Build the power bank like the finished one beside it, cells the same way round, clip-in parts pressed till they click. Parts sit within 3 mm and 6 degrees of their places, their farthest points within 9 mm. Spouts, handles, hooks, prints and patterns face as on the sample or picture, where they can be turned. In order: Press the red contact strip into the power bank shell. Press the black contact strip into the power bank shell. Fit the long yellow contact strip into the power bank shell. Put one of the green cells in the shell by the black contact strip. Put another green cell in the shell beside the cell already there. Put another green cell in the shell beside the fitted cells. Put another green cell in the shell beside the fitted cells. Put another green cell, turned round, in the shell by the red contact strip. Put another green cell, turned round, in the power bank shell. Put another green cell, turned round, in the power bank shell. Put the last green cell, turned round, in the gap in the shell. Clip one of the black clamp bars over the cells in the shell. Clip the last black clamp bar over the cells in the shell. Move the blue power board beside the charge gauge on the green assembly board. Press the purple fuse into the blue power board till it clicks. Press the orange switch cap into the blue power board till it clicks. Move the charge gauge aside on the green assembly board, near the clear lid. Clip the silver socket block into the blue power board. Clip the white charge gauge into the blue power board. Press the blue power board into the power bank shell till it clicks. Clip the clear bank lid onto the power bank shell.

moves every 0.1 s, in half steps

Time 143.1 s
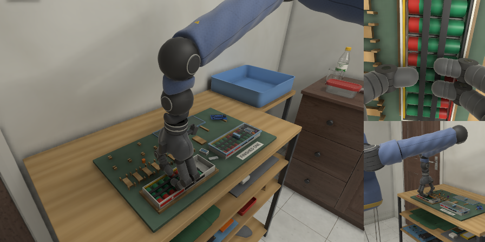C530 R497619374494600505568508427015t500482658i515520659m485520659e577489431

R501478496i500496499m500496499
R501474497t500504499
R506472505t500496503i500500502m500500502
R512474517500504500500t500495503
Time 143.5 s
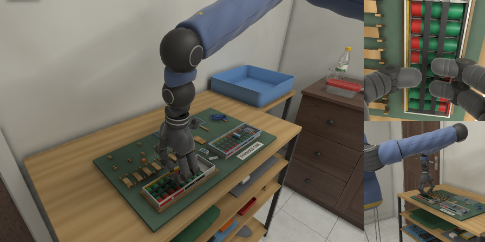C530 R497614375494600506568509427011t500484658i515517659m485517659e578486431

R528482548500514500500t500496502
R543492577499524498500e572498530
R552498593499534498500e583502533
R551498597499542498500e585508532
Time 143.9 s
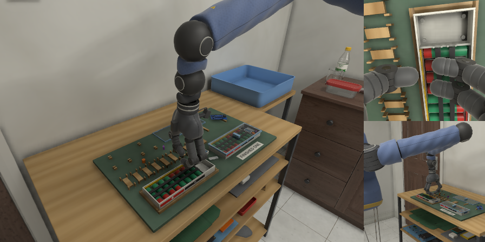C530 R506612391496600506553508415014t500481659i515518660m485518660e592484437

R551498595499548498500e582514529
R549496591499552498500e579514526
R548498588499556498500e576514522
R548498586497558499500e573516519
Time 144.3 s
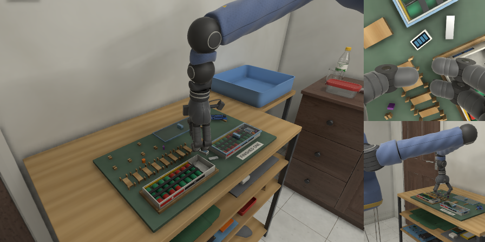C530 R516612410499600505517506402014t500481659i515518660m485518660e609487442

R548498588497558499500e570516516
R548498586499558498500
R545498584500560500500
R545498584500560500500
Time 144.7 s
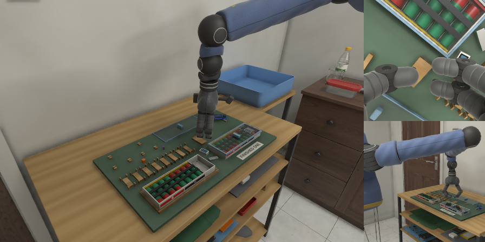C530 R526612429501600503474503403014t500481659i515518660m485518660e624490445

R548498586498558501500e563518508
R548498586498558501500e558512505
R548496588500556500500
R549496590500554500500
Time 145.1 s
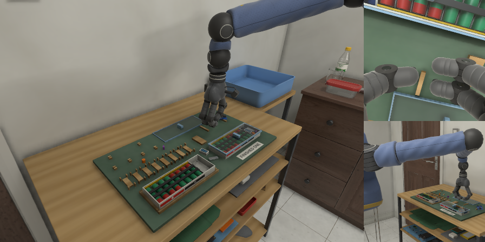C530 R536612448501600501437502422014t500481659i515518660m485518660e636493446

R549498591501550502500
R553498595501548502500
R553500595501540502500e542514500
R548504588500532500500e529508499
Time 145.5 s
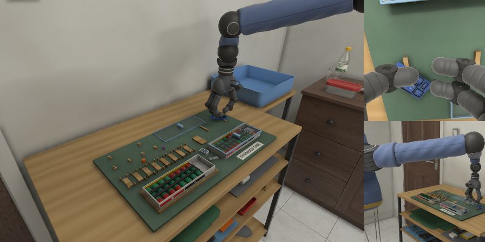C530 R547613468500600499416500446014t500481659i515518660m485518660e648496446

R537510564502522499500
R522514537502512499500
R509512516
hold
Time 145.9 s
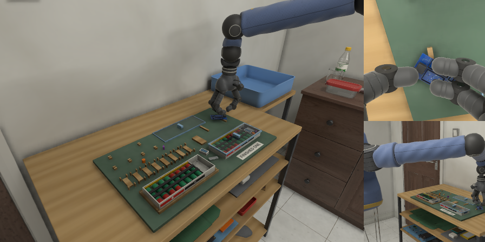C530 R551616476500600499412500453014t500481659i515518660m485518660e650498447

hold
hold
R501496497
R501498497
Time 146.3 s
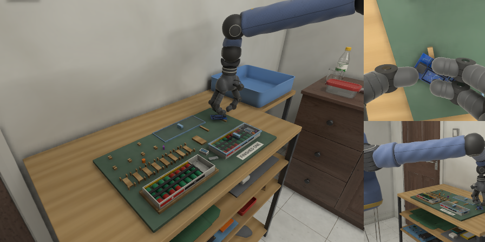C530 R551616476500600500412500453014t500481659i515518660m485518660e650498446

R505510496500498500500
R508522498500496500500
R506526498
R501522497
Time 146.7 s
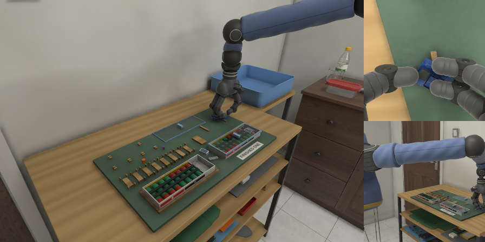C530 R552620476500600500413500451014t500481659i515518660m485518660e651500447

R501516497
R501508497
hold
R499498496
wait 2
